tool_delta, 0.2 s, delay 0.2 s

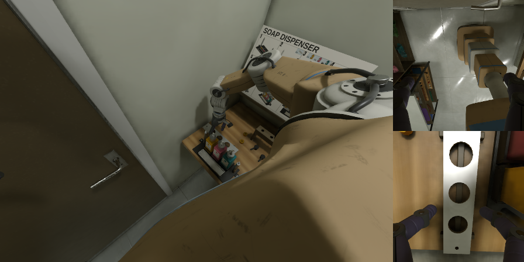R 124 686 467, 7 99 -8, -77 0 -64, 62, tips 0 -40 146, 0 39 146. L -380 221 22, 12 98 -14, 77 0 64, 126, tips 0 75 146, 0 -74 147. Base. Head -40 55. Camera 1585, 0 82 57, 100 0 0

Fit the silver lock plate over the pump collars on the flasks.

R499501511500500500501i500500500 B500500500
